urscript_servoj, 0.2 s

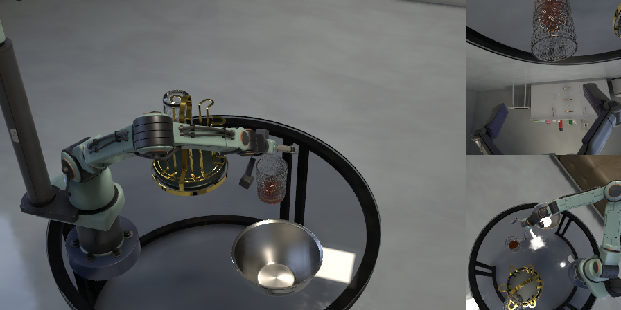R joints 120 49 64 118 -1 10 101, 256 -348 187, 74 -14 -66, 4 98 -17, 92. Camera -883 -595 1146, 73 22 -64, 28 -96 -2
servoj([2.0943, 0.8559, 1.1108, 2.0675, -0.0176, 0.1673, 1.7640])
rq_move(0)

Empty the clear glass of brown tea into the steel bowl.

servoj([2.1621, 1.0271, 1.0446, 2.1747, -0.1354, -0.0222, 1.6637])
